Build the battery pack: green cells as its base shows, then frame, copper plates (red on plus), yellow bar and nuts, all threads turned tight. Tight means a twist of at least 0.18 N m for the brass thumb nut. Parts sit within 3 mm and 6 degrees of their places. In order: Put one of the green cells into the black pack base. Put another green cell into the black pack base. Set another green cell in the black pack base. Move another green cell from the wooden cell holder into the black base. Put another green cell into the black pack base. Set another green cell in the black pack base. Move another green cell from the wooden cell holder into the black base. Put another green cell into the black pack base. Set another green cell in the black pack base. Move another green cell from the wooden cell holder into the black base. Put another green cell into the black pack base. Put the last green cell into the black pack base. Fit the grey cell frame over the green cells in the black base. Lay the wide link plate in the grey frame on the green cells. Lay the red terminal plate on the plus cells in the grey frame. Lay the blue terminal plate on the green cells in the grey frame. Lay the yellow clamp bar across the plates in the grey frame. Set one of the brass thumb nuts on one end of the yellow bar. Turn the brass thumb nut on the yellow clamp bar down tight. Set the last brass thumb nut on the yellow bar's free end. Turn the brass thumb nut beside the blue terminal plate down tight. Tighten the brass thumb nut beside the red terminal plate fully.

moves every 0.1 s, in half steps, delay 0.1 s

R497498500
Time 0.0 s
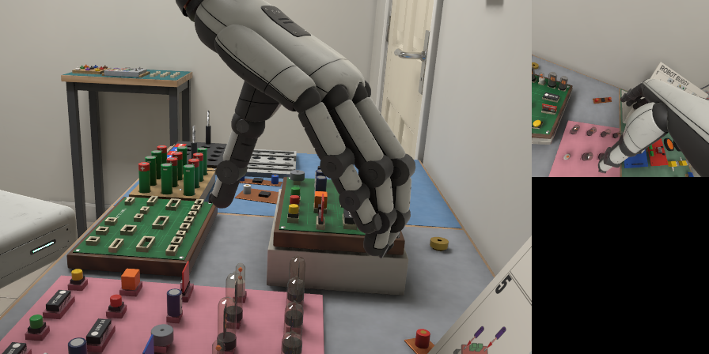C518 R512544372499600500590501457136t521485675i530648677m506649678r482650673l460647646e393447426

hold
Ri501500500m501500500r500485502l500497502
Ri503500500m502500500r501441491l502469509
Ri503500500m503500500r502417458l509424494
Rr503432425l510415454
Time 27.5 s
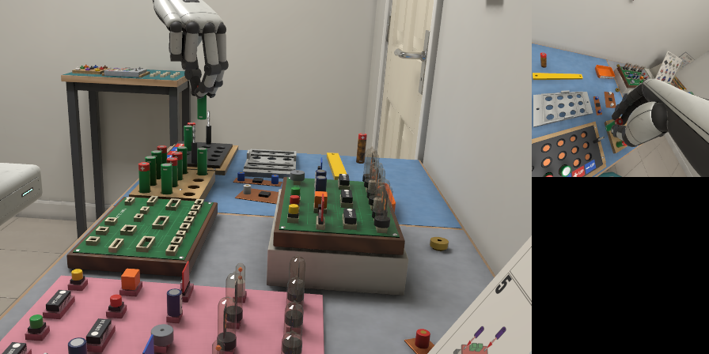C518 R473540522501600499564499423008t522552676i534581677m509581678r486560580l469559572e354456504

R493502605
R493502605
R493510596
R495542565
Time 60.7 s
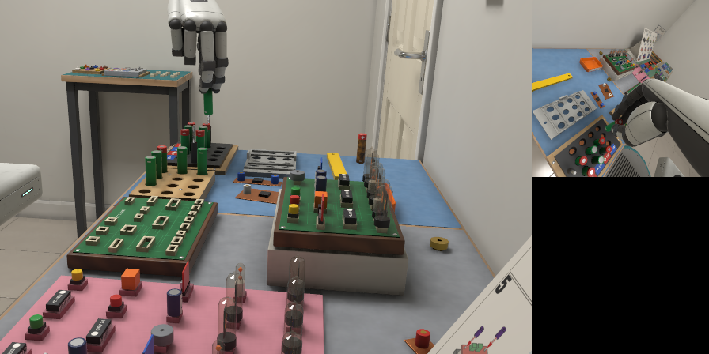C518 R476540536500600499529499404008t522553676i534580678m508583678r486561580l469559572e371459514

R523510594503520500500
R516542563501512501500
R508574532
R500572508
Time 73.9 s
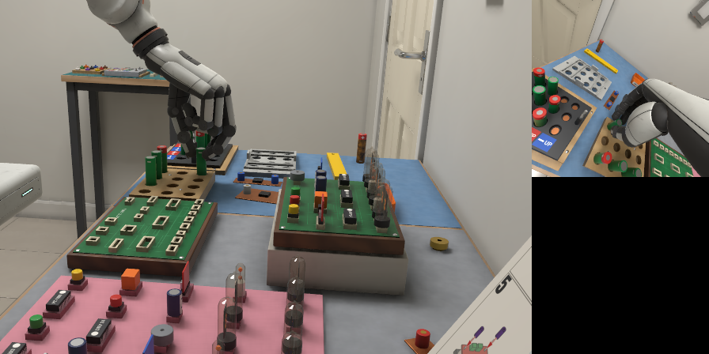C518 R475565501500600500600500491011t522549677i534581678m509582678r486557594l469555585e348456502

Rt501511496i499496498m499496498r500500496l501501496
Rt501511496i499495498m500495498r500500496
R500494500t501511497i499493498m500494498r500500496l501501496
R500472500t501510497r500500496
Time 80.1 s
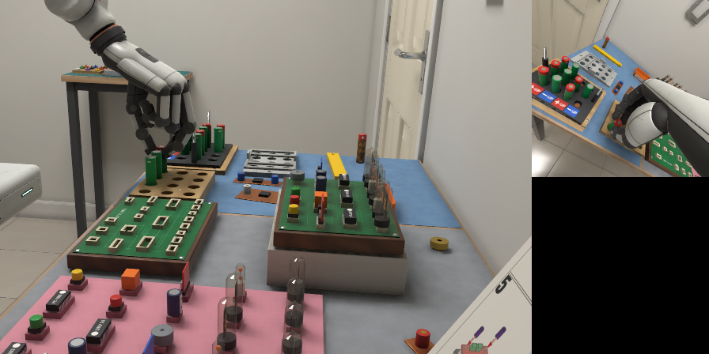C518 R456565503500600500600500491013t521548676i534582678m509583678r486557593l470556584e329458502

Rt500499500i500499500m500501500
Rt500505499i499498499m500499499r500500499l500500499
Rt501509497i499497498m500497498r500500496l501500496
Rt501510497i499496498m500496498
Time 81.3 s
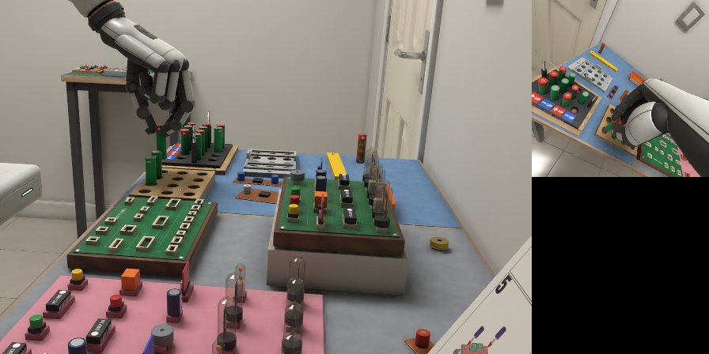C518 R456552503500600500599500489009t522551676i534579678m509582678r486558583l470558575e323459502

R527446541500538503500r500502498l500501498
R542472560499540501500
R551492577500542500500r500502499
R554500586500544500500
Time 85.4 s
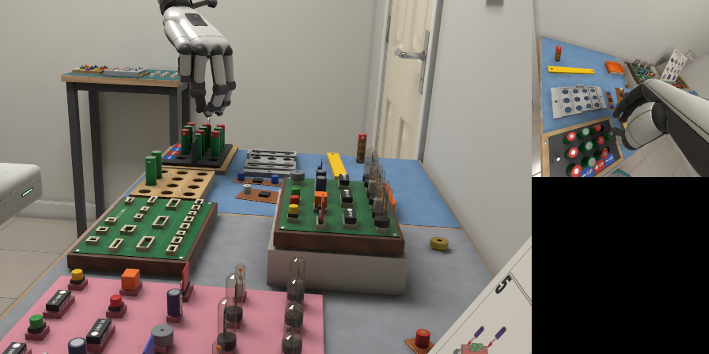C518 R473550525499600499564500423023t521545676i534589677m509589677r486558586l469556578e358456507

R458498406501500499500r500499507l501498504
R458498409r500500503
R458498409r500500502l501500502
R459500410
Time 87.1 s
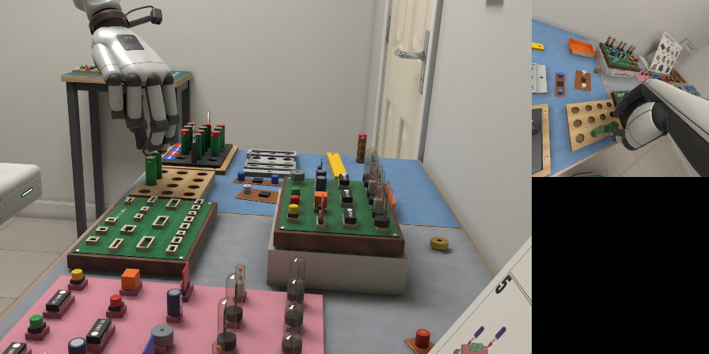C518 R455558484501600500565500424023t521544676i534589677m509589677r486557593l469555585e333457501

R503528500t500504500i499497500m500496500
R500526500
R499520499t500503500i500497500m500496500
R500512500500500500500t500503500i500497500m500496500
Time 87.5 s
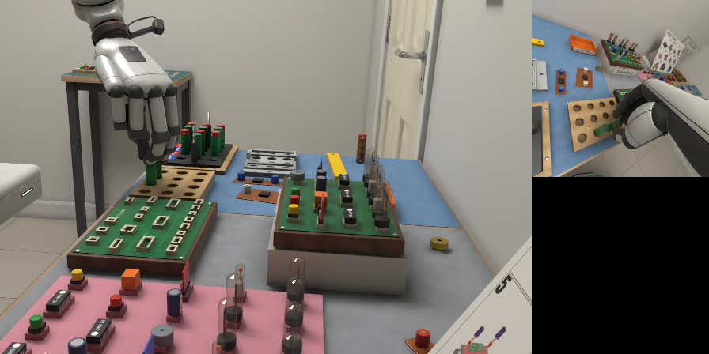C518 R455564484500600500564500424016t522548676i533586677m509585677r486557594l469555585e336456501

R500504500t500503500i500497500m500496500
Rt500503500i500497500m500496500
R499500499t500498500i500497500m500501500
Ri500497501
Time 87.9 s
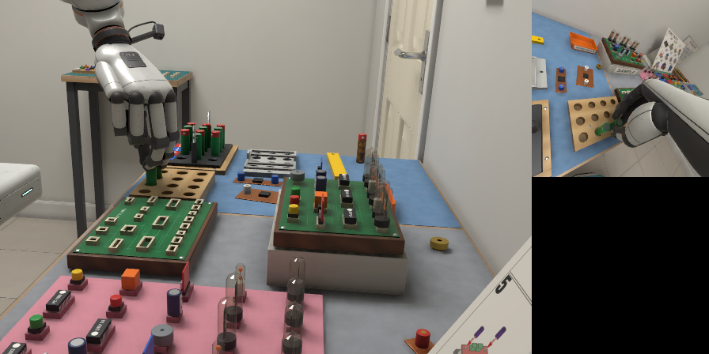C518 R455565484500600500564500424011t522550677i533583678m509582678r486557593l469555585e337456501

Ri500496500
Rt500504499i500500499m500498499
Rt500508499i499500499m500495499r500500497l501501497
Rt500507499m500496499r500500496l501501496
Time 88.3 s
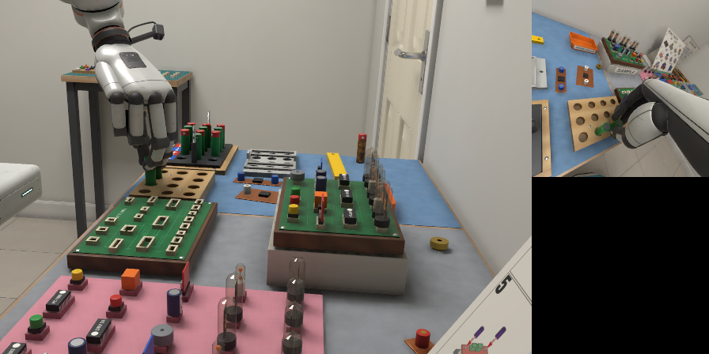C518 R455565484500600500564500424012t522548676i534580678m509583678r486557594l469555585e337456501

R500486500t500505499r500500496
R500460500t500505498i500498499m500496498r500500496l501501496
R500432500t500506498m500495498r500500496
R499410499t500507498i500497499r500500496l501501497
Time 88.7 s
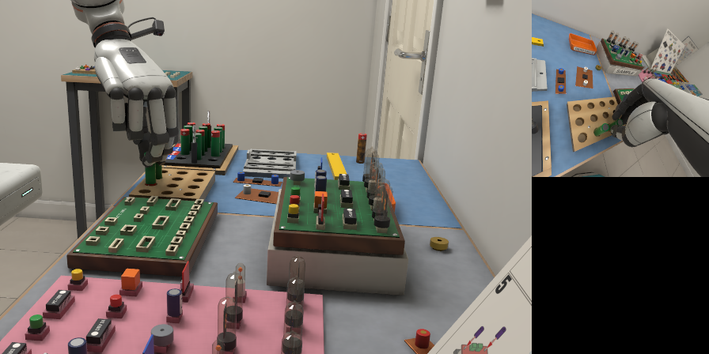C518 R455562484500600500564500423010t522551676i533581677m509582678r486557589l470556580e335457501

R503406506t500508498m500495498r499501496l500501497
R512412522t500509497m500494497r499501496l500501497
R525440546t500510497i499497499r500501496l500501497
R536474572m499493497r500501497l500501497
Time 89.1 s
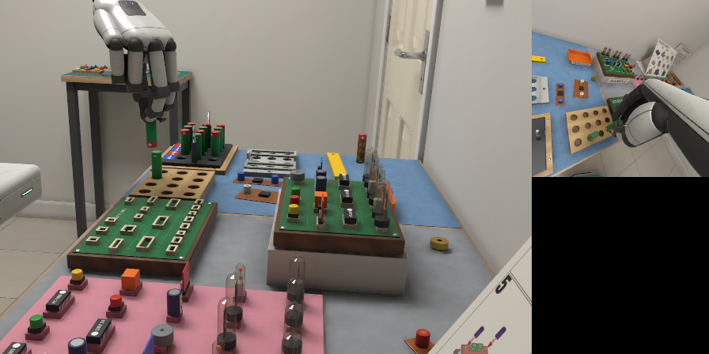C518 R457541487501600500564499423009t522551676i533580677m509582678r486558583l470558575e331457500

R545494588r500502498
R545502591r499502498
R545502591
R547500593
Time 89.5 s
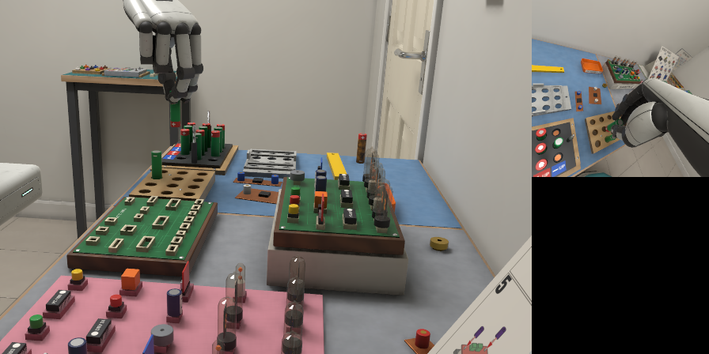C518 R465539503500600499564499423008t522551676i533581677m508582678r486560580l469559573e341456500

R545500591
R544502590
R536524572
R522560541
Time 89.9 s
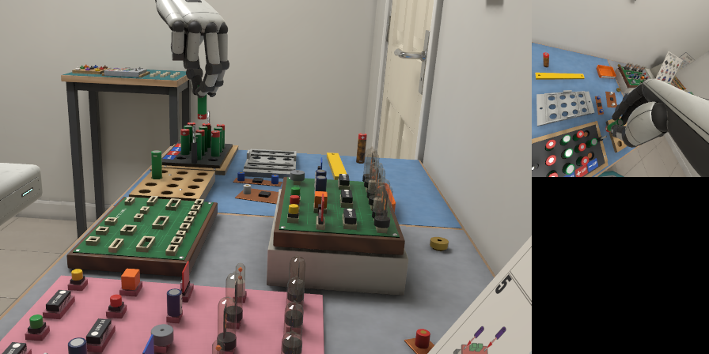C518 R476540526500600499564499423008t522551676i533581677m508582678r486560580l469559573e360457507

R507574513
R499560501
R497536497
R497516497
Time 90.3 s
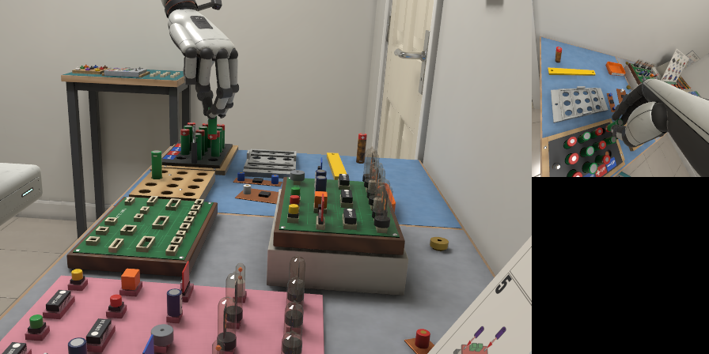C518 R478554529500600499564500423008t522551676i533581677m508582678r486560580l469559573e364457510

hold
Rt499510497r500501499
hold
hold
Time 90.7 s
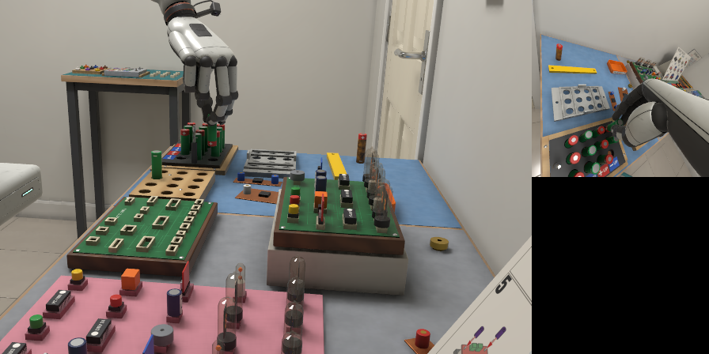C518 R478555529500600500564500423008t522551676i533581677m508582678r486560580l469559573e364457509

R500516497499500499500
R500530497496500499500
R499534499
R499526499
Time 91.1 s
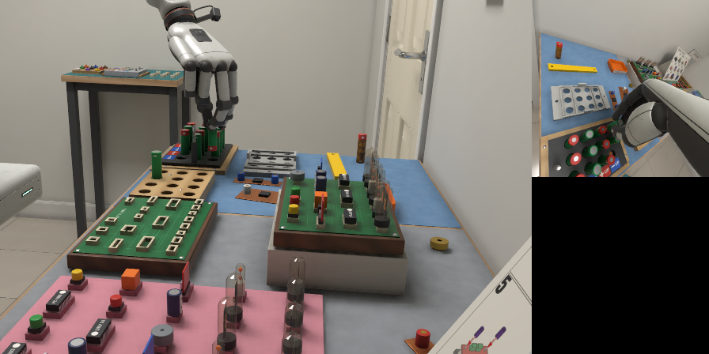C518 R478559529501600498564498424008t522551676i533580677m508582678r486561579l469559573e365458510

R499522499
R499520499
R497512497
hold
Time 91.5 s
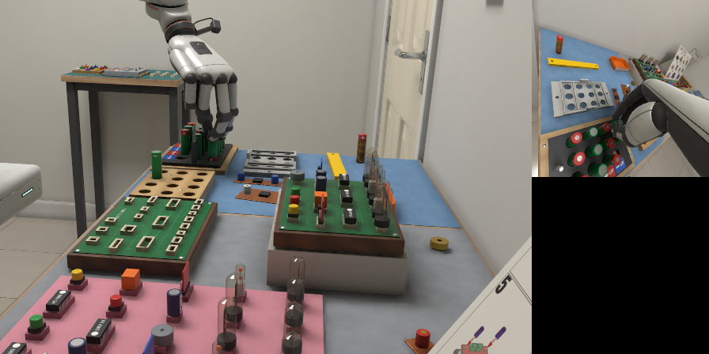C518 R478564529501600498564498423008t522551676i533580677m508582678r486561579l469559573e367458511

hold
Rt498509497
Rt499507498m500495498
R499502499t500502500i500499500m500498500
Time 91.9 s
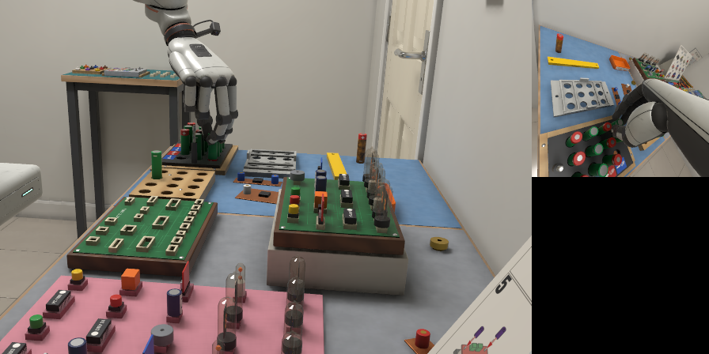C518 R478565529501600498564498424008t521551676i533580677m508582678r486561579l469559573e367458511

R499506499t500499500i500501500m500501500
Rt500499500i500502500
Rt500498500i500503500m500502500
R499496499m500502500
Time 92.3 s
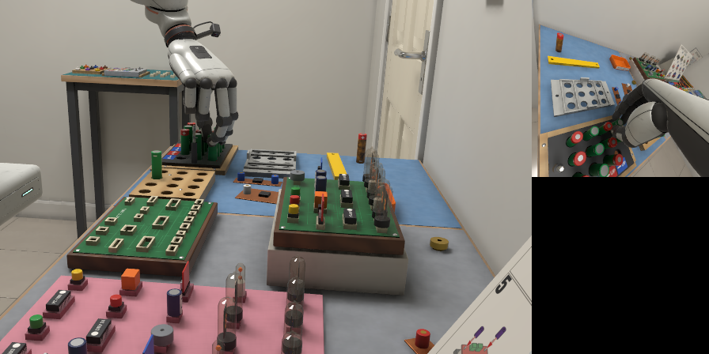C518 R478566529501600498564498424011t522549676i533581677m508583678r486561579l469559573e368458511

R499490499m500502500
R499468499i500501500m500502500r500499502l500499502
R497444494500504500500t500498500i500503500m500503500r500497504l500500504
R486430478500522500500t500496500i500504501m500504500r500498508l500499505
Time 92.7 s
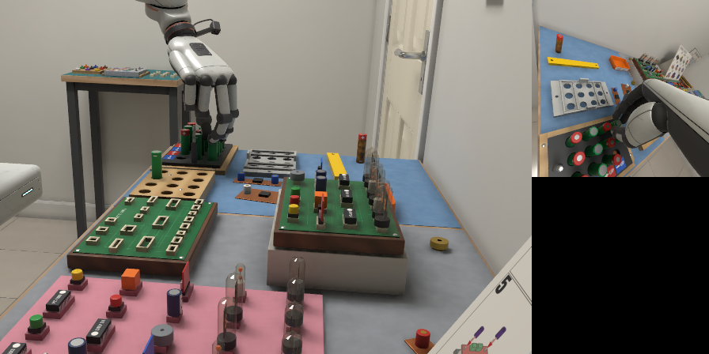C518 R478561529501600498564498423015t521548676i533584677m508586678r486560581l469559574e365458510

R473434457501540499500i500504501r500499507l500499505
R459460433501552499500r500499504l501497507
R449486414501558501500t500499500i501501500r500500503l502497505
R444500406503560503500r500500503l501499504
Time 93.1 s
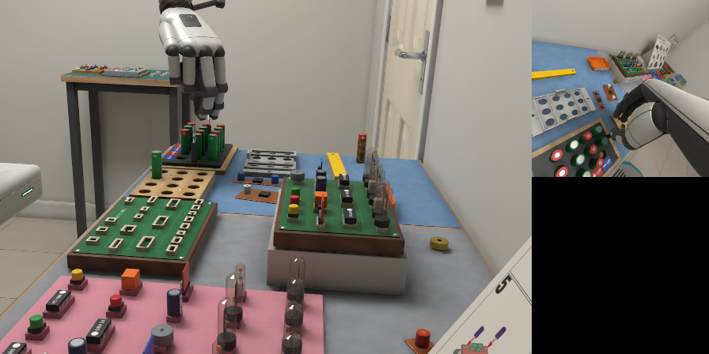C518 R473550521502600499543498410023t521545676i533588678m508589678r486558588l469557580e362457508

R442502405500558503500r500500503
R444514406500552503500i500501500r500500503
R449526417500542503500r500500503
R467534445499524501500
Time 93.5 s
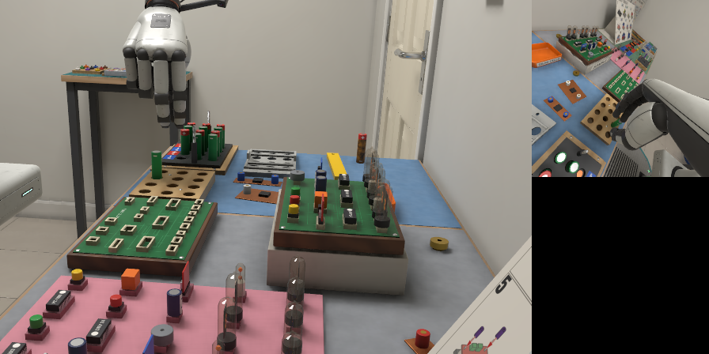C518 R460552499501600501498501400023t521544676i534589678m508589678r486557592l470556584e359456505

R484538473497510503500
R494526492497502503500
R497512497
R497502497
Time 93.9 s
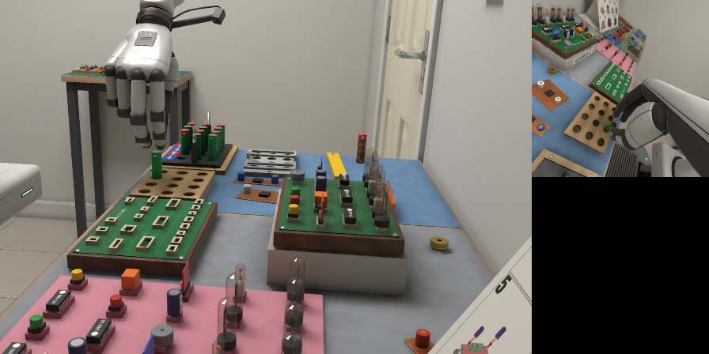C518 R456558494500600500491500400024t521544676i534589678m508589678r486557594l470556584e360456505

hold
hold
hold
R500510500
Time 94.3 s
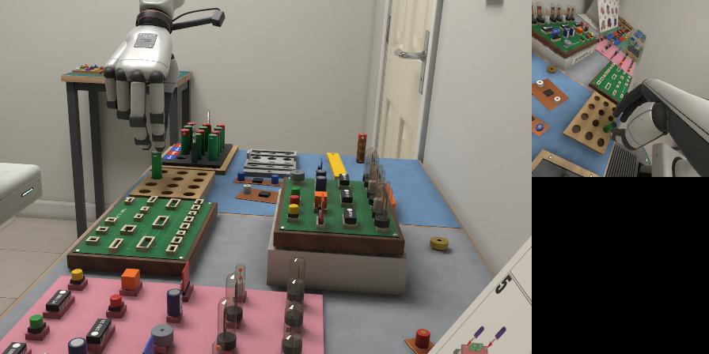C518 R456558493500600500491500400024t521544676i534589678m508589678r486557594l470556584e360456505

R501522499t500502500i500497500m501497500
R500526497t500504500i500495500m501495500
R499526499i500495500m500495500
R497520500t500504500i500494500m500495500
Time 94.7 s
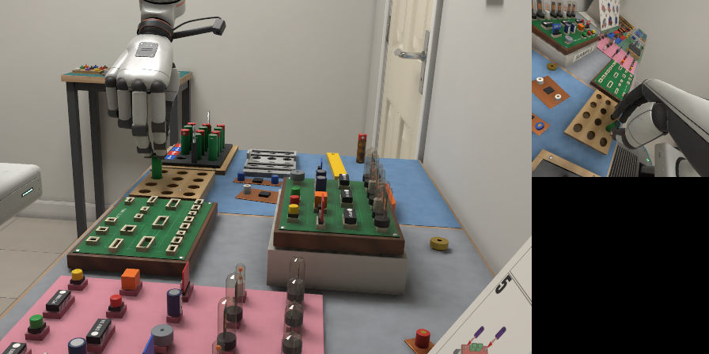C518 R457563493500600500491500400017t521547676i534586678m509586678r486557594l470556584e362457505

R499512499t500503500i500494500m500495500
R499504499t500503500i500494500m500495500
Rt500499500m500500499
Rt500504499i499498499m500498499r500500499
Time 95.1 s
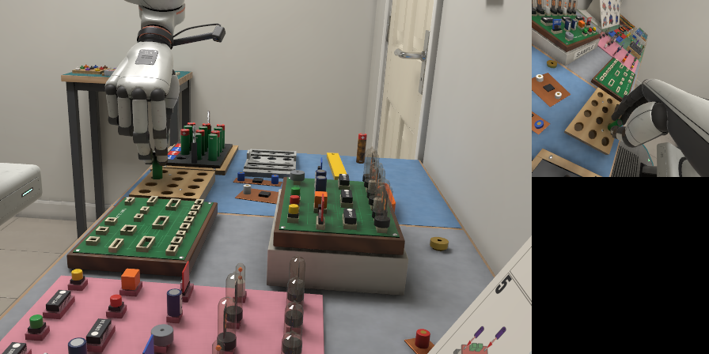C518 R457565493500600500491500400010t521549677i534580679m509581679r486557594l470556584e363457505

Rt501510497i499497498m500496498r500500496l501500497
Rl501501496
Ri499496499r500500496
R499494499m499495498r500500496l501501496
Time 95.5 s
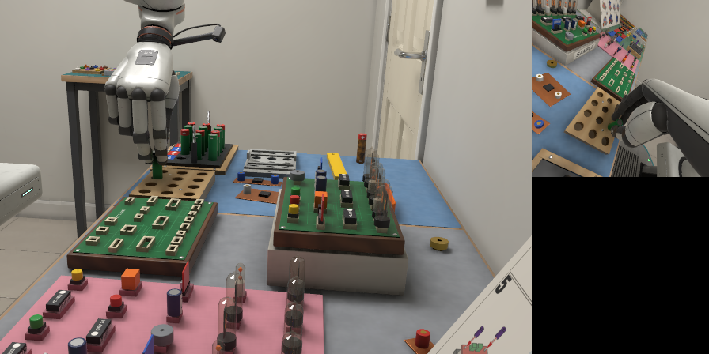C518 R456566493500600500491500400009t522550676i534580678m509581678r486557590l470556581e363457505

R499474499r500500496
R500448500500502500500r500501496l500501497
R500424500500510500500r500501496l500501497
R500414506500522500500r500501496l500501497
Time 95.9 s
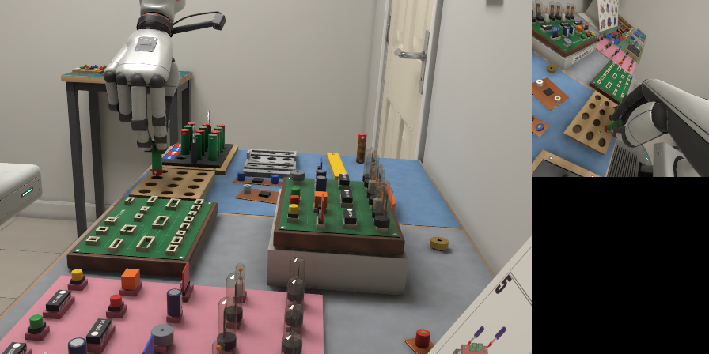C518 R456558493500600500489500401008t522550676i534579678m509580678r486558585l470558577e361457505

R505432532500538500500t500510497i499495498m500495498r499501496l500501497
R511460566500548500500t500511497i499494498m500494498l500501497
R514486589500552503500t500512497r499502498
R514498597500554503500r500502498
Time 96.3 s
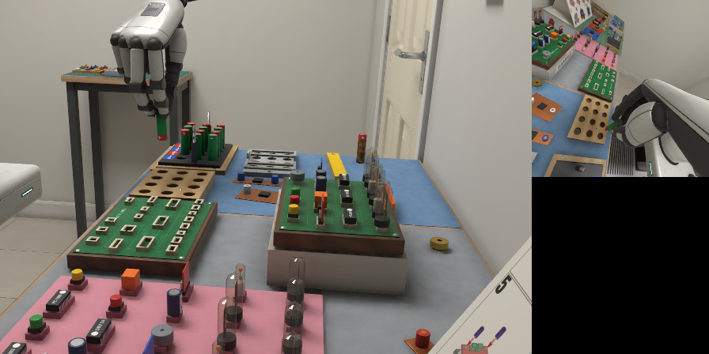C518 R458545506501600499456500410008t522551676i534579678m509580678r486559581l469559573e371459509

R514502597501554501500m500494497
R514504597503552500500
R511522583503540500500
R508538564504526501500
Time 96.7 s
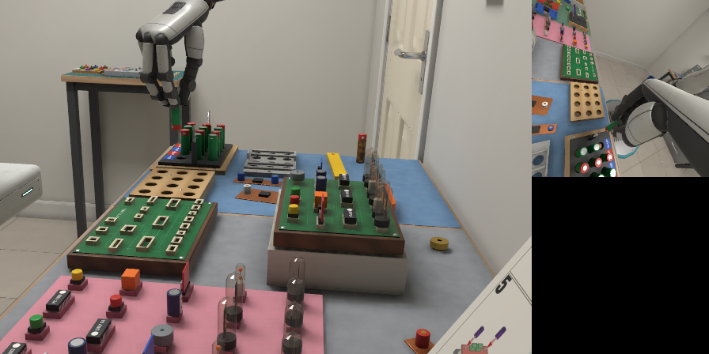C518 R461546524501600499429499430008t522551676i534579678m509581678r486560580l469559572e384464515

R503542534504514501500
R500536511
R497524500
R499510499
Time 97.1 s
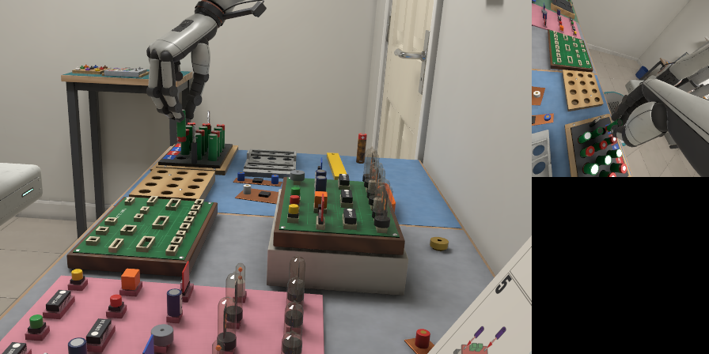C518 R462554530499600499423499436008t522551676i534579678m509581678r486560580l469559572e391468519

hold
hold
hold
R499514499499500501500
R500530497
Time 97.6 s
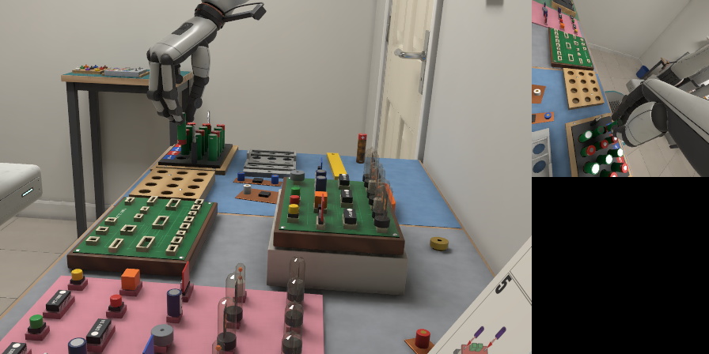C518 R462555531500600500423500436008t522551676i534579678m509581678r486560580l469559572e391469519

R500532497
R499524496
R499522499
R499520499
